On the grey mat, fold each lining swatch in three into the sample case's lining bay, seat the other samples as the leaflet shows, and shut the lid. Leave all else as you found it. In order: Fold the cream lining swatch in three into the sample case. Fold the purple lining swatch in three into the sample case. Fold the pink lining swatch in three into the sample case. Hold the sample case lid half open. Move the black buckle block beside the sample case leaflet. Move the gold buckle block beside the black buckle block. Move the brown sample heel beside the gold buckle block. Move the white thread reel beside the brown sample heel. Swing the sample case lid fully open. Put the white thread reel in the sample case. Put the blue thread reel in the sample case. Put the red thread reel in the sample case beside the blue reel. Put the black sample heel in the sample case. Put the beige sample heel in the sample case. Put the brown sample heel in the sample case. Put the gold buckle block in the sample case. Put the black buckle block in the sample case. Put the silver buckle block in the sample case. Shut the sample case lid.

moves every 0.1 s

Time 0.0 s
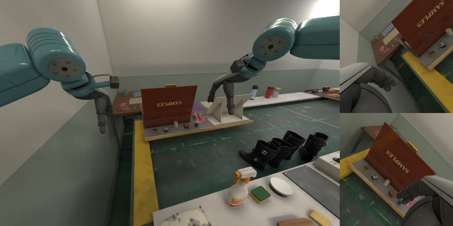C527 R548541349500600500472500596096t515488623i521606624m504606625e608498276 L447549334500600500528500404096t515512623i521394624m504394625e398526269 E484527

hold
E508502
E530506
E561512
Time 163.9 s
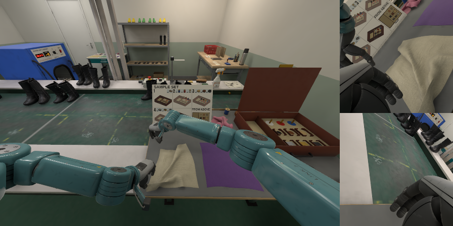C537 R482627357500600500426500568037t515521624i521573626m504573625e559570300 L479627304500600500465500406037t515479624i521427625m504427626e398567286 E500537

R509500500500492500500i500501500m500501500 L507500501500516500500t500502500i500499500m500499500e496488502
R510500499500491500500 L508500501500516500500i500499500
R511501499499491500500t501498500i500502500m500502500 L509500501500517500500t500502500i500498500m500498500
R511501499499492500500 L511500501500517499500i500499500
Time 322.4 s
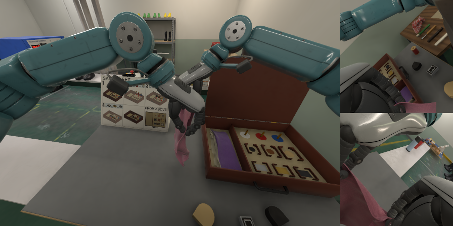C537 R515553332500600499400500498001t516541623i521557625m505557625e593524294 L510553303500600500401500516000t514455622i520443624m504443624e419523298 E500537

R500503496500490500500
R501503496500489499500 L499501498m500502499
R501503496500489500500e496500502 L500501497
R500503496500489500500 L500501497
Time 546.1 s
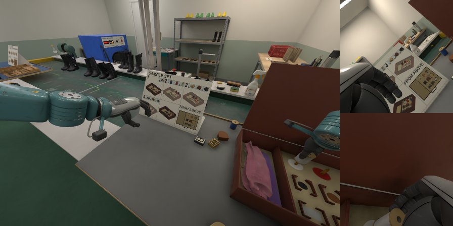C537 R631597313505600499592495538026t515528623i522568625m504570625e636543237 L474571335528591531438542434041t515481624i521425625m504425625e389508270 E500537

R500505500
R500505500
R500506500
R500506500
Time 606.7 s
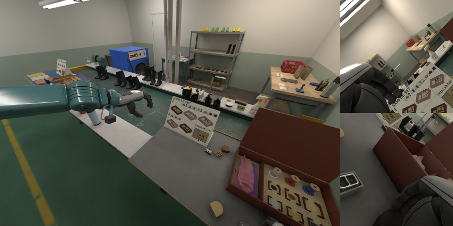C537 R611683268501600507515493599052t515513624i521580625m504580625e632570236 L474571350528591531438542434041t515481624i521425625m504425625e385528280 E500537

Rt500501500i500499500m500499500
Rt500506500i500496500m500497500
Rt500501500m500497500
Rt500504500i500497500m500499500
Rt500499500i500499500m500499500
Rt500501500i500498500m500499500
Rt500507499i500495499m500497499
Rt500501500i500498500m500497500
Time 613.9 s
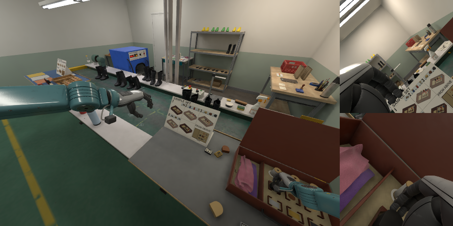C537 R648674315504600506553493584037t515521624i521572625m504574625e630571247 L474572350528591531438542434041t515481624i521425625m504425625e385528280 E500537

R499504500
R500503500
R500503500
R500500500
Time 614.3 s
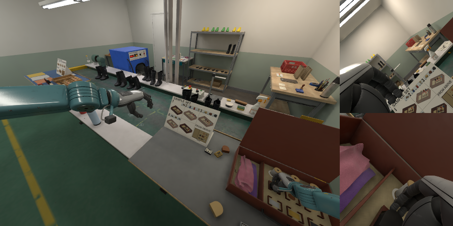C537 R648675315504600506554492584036t515521624i521572625m504574625e629572248 L474572350528591531438542434041t515481624i521425625m504425625e385528280 E500537

hold
hold
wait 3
Ri499491498m501495499
Rt500507499i500495500m500498500
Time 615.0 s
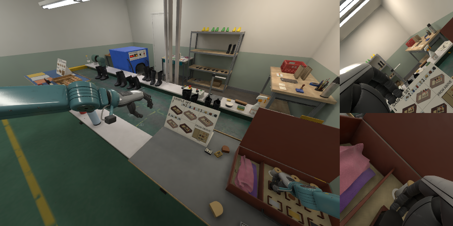C537 R648674315504600506554493584037t515521624i521573626m504575625e629571247 L474572350528591531438542434041t515481624i521425625m504425625e385528280 E500537

Rt500499500i501500500m499500500
Ri500501500m500501500
Rt500498500i500502500m500502500
hold
Rt500501500i500500499
Rt500497500i500503500m500503500
Ri500503500m500501500
hold
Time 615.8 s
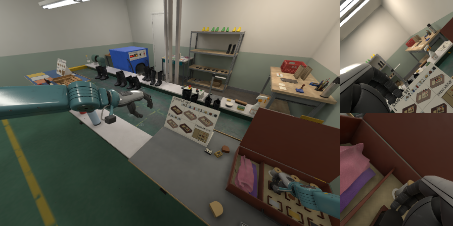C537 R648675315504600506554493584045t515517624i522577625m504578625e629572247 L474572350528591531438542434041t515481624i521425625m504425625e385528280 E500537

Rt500499500i499500500m500499500
Rt500497500i500503500m500502500
Ri500503500
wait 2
R500496500
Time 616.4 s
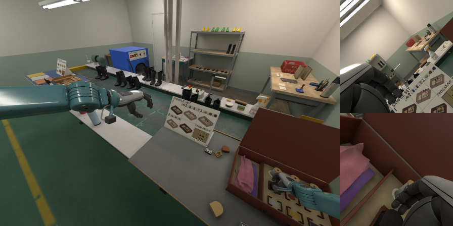C537 R648675315504600506554493584051t515514624i521580625m504580625e629572247 L474572350528591531438542434041t515481624i521425625m504425625e385528280 E500537

R500491500
R500487500
R500485500
R500484500
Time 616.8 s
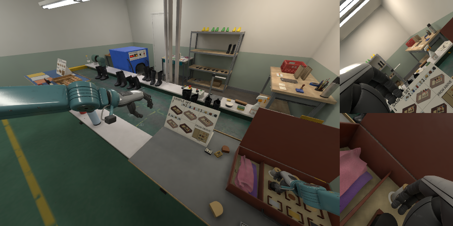C537 R648669315504600506554492584051t515514624i521580625m504580625e631567246 L474572350528591531438542434041t515481624i521425625m504425625e385528280 E500537

R500484500
R500483499
R500483499
R499485499
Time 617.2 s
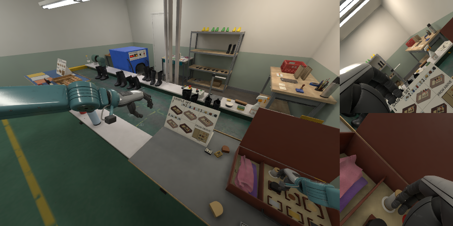C537 R648662315504600506553492584051t515514624i521580625m504580625e633561244 L474572350528591531438542434041t515481624i521425625m504425625e385528280 E500537

R499487499499500501500
R500491499
hold
hold
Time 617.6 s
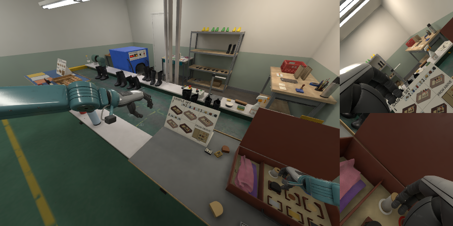C537 R647658315503600505554494584051t515514624i521580625m504580625e634558243 L474572350528591531438542434041t515481624i521425625m504425625e385528280 E500537

R500499500
R495496498501502500500
R489492495501504499500
R480491492500505500500
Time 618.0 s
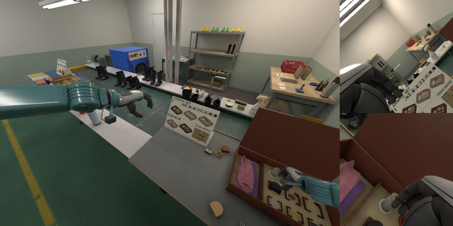C537 R644656313504600506557492582051t515514624i521580625m504580625e635557241 L474572350528591531438542434041t515481624i521425625m504425625e385528280 E500537

R471491489500506500500
R463492486499506500500
R458493484499506501500
R456495484499506501500
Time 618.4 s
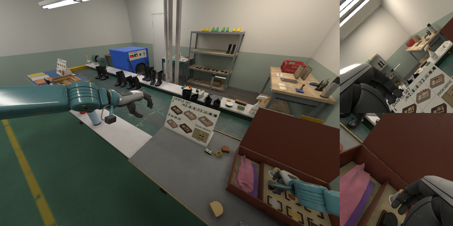C537 R628653307504600505564493576051t515514624i521580625m504580625e635555240 L474572350528591531438542434041t515481624i521425625m504425625e385528280 E500537

R455497485499506501500t500498500i500502500m500502500
R456500486499508501500
R457501487499509501500
R455503488500509500500t501498500i500502500m500502500e491524516
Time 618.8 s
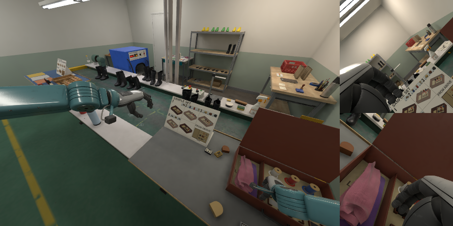C537 R609652301503600504573495568055t515512624i521582625m504582625e634561242 L474572350528591531438542434041t515481624i521425625m504425625e385528280 E500537

R453505488500510500500t501497500m500502500
R453506489499510500500t500497500i500503500m500503500
R454507488499510501500t500498500
R456507490500510501500t500497500i500503500m501503500
